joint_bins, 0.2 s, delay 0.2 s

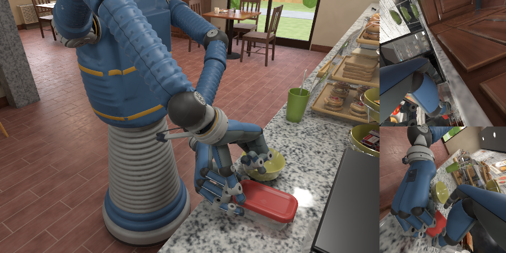R joints 125 23 2 78 -133 43 25, 826 -368 104, 50 0 -87, 1 100 0, 77, tips 26 5 198, 26 145 200, 11 70 120, -18 65 107. L joints 81 -20 57 57 -8 42 -139, 815 -376 33, 97 3 -24, -3 100 0, 44, tips 27 -27 198, 27 -123 200, 11 -69 114, -18 -65 101. Torso joints 334. Camera 1012 -936 632, -49 70 -52, 82 57 -1

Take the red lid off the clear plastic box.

127 126 125 126 126 133 132 128 128 128 128 128 128 128 128 128 128 128 128 128 130 131 128 136 125 131 130 48 128 128 128 128 128 128 128 128 125 128 127 126 128
